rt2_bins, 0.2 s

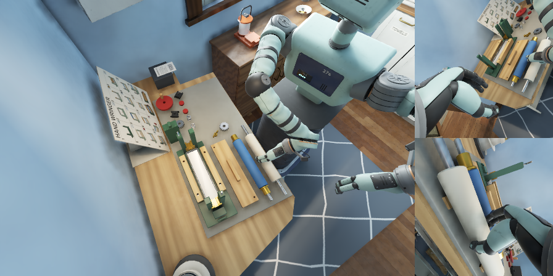R 427 58 37, 7 -44 -89, 96 -22 19, 37, tips 14 17 104, 18 67 105, 3 66 105. L 451 313 315, 0 0 -100, -76 65 0, 41, tips 13 -12 105, 18 -66 106, 3 -65 105. Base. Camera 798 158 875, -27 -37 -89, -73 68 -6

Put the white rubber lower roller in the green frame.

0 128 128 138 128 128 128 185 128 129 128 128 128 128 128 128 128 128 128 128 128 128 128 125 128 128 128 128 128 128 128 128 128 128 128 128
